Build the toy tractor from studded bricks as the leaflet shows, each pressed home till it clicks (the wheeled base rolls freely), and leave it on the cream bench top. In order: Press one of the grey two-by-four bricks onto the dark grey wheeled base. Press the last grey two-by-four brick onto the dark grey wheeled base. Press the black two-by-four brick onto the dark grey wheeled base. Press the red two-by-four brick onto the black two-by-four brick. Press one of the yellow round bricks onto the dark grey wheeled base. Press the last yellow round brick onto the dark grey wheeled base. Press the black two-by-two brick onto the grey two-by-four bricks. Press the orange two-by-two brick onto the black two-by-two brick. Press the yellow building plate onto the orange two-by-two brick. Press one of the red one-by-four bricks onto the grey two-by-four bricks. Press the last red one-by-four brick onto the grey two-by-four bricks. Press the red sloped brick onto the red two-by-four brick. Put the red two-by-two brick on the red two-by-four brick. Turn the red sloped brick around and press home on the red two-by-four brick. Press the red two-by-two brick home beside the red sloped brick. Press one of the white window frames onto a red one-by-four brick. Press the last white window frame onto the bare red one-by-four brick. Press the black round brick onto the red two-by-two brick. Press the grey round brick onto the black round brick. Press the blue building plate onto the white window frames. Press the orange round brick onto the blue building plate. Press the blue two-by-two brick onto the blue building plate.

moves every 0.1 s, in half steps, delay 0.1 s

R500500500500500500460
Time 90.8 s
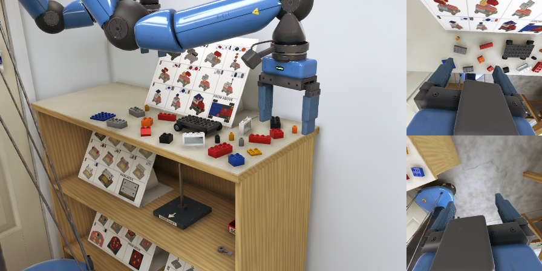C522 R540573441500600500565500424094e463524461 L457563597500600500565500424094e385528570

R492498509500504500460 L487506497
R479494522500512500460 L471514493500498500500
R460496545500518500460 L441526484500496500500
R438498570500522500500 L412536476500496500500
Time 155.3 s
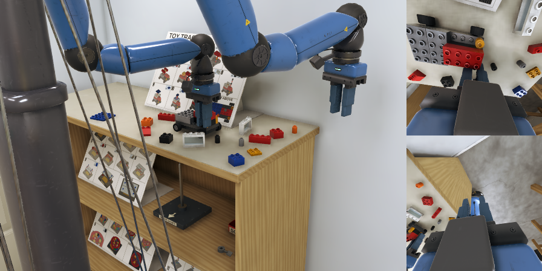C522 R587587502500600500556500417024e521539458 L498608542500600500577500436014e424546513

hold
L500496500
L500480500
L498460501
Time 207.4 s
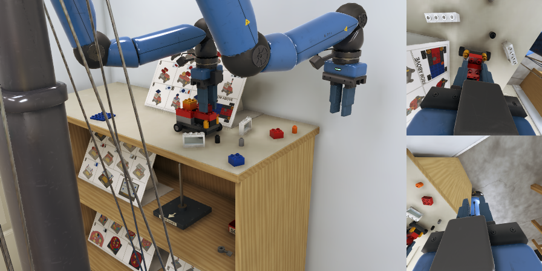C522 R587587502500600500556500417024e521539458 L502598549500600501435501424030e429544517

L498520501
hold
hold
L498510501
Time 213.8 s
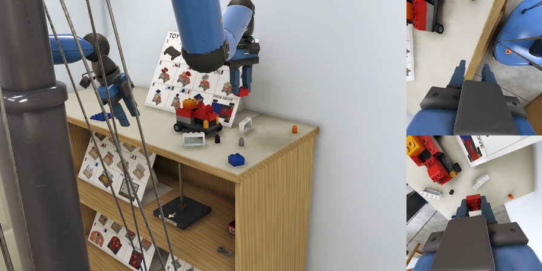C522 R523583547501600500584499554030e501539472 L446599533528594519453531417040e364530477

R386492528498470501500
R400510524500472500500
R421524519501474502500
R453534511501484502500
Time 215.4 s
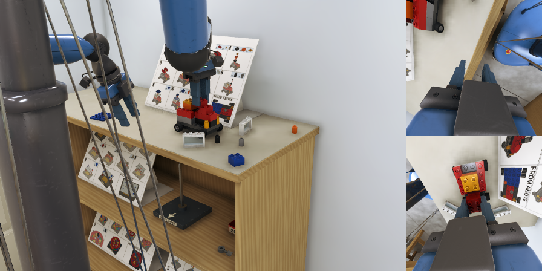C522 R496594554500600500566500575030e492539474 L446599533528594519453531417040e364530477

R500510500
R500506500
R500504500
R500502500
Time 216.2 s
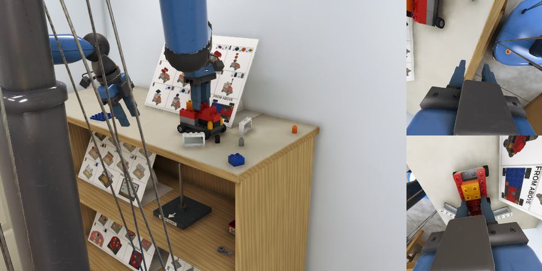C522 R496597554500600500566500575030e492539474 L446599533529594519453531417040e364530477

R500506500
R499510498
R501516497 L500500500
R501518497
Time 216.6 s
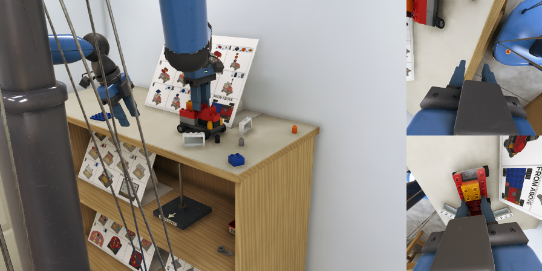C522 R496598554500600500566500575030e492539474 L445599533529594519453531417040e364530477

R501520497
R501522497
R501520497
R502512496
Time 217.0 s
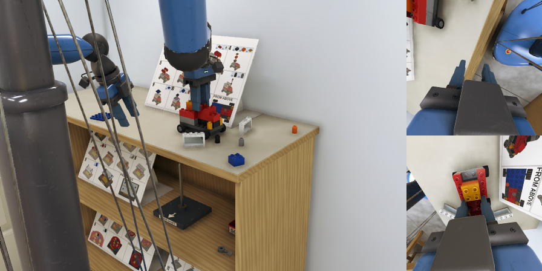C522 R496598554500600500566500575030e492539474 L445599532529594519453531417040e364530477

R502502496
R501500497
hold
hold
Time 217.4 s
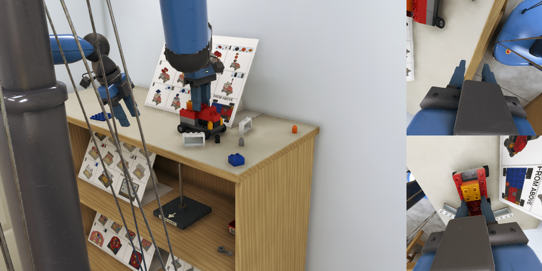C522 R496598554500600500566500575030e492540474 L446599533528594519453531417040e364530477

hold
hold
R500494500
R500486500
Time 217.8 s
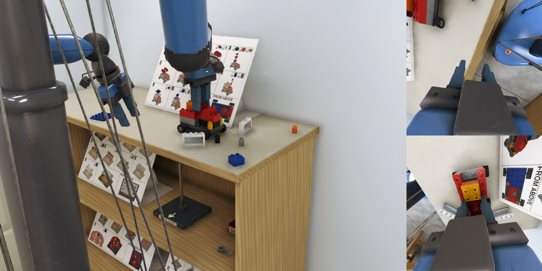C522 R496598553500600500566500575030e492539474 L445599533529594519453531417040e364530477

R500486500
R500492500
hold
hold
R505500497
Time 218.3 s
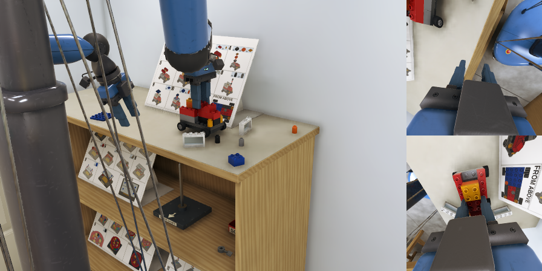C522 R496596553500600500566500575030e492539474 L445599533529594519453531417040e364530477

R508500493
R508500490
R508502490
hold
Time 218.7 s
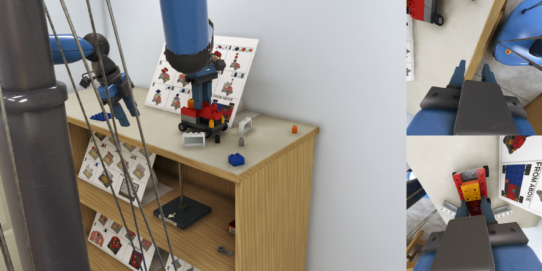C522 R498596552500600500566500575030e492540473 L446599533528594519453531417040e364530477

R502502499
hold
R500502500
R500502500
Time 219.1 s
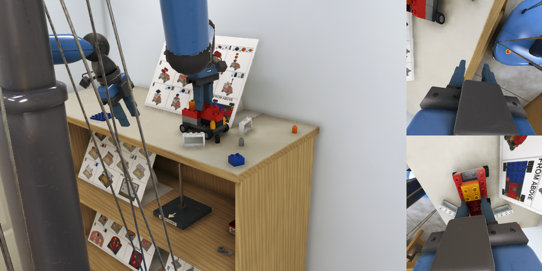C522 R498597552500600500566500575030e492540472 L446599533529594519453531417040e364530477

R500502500
R500502500
R500502500
R500502500
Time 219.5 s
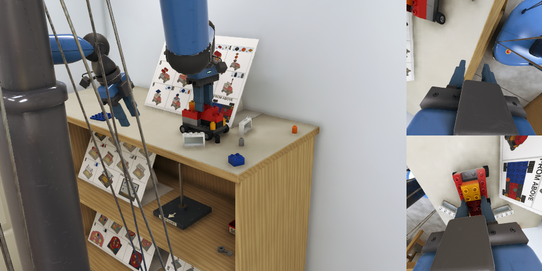C522 R498598552500600500566500575030e492540472 L446599533528594519453531417040e364530477

R500504500
R500510500
R500518500
R502524499
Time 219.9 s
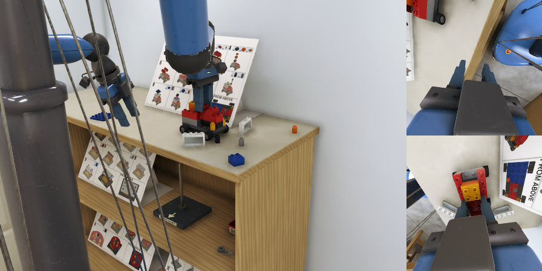C522 R498598552500600500566500575030e492540472 L445599533529594519453531417040e364530477

R502528499
hold
hold
R504518495
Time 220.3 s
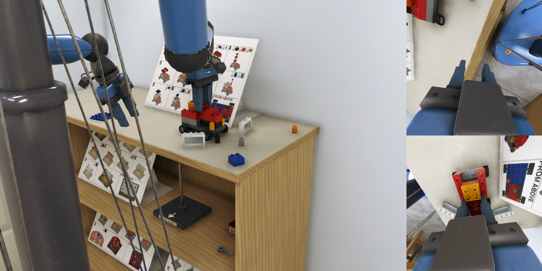C522 R498598552500600500566500575030e492540473 L445599532529594520453531417040e364530477

R504508495
R502506496
hold
hold
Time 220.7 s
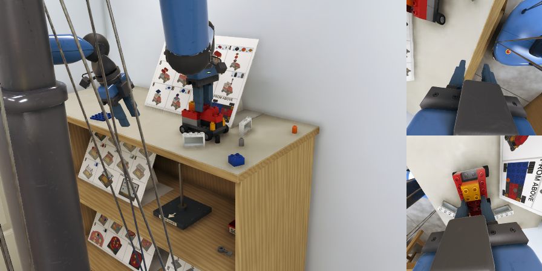C522 R498598552500600500566500575030e492540472 L446599533529594519453531417040e364530477

R502498499
R502492499
R500490500
R500492500
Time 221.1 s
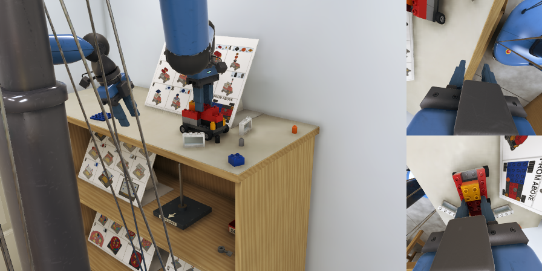C522 R498597552500600500566500575030e492540472 L445599533529594519453531417040e364530477

hold
hold
hold
hold
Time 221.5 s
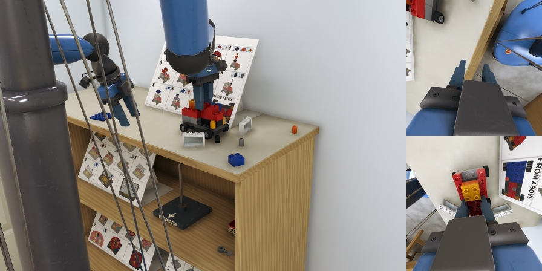C522 R498597552500600500566500575030e492540472 L445599533529594519453531417040e364530477

R504500495
R510500489
R512500488
R510502489
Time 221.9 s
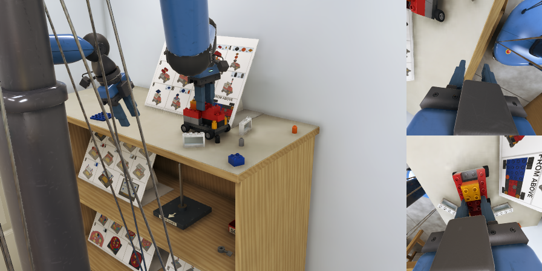C522 R500597550500600500566500575030e493541471 L446599533529594519453531417040e364530477

R506502494499500498500
hold
R500500500
R500502500
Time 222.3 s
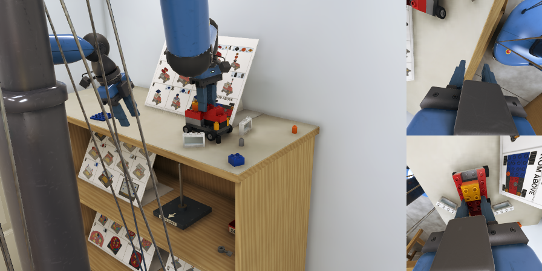C522 R501597549501600500566500575030e493541470 L446599533528594519453531417040e364530477

R500504500
hold
R500502500
hold
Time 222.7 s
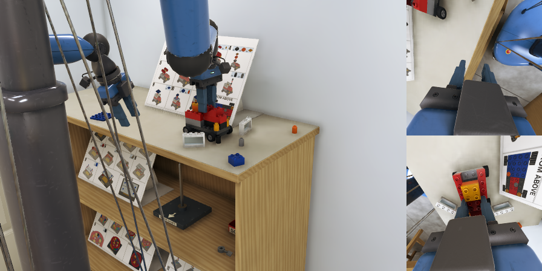C522 R501598549501600500566500575030e493541470 L446599533528594519453531417040e364530477

R500502500
R500506500
R499514498
R501522497
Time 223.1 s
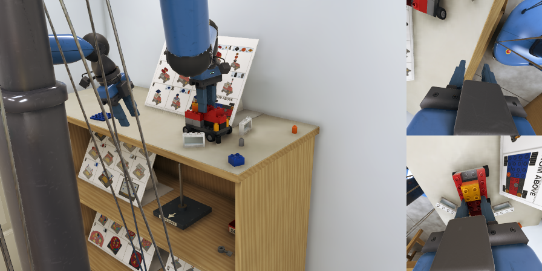C522 R501598549501600500566500575030e493541470 L445599533529594519453531417040e364530477

R502528496
R502532496
R502534496
R502532496
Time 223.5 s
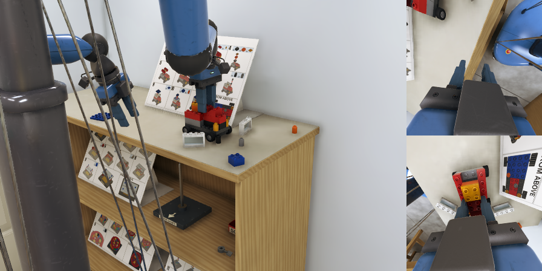C522 R501598550501600500566500575030e493540471 L445599532529594520453531417040e364530477

R504522495
R504510495
R502508496
hold
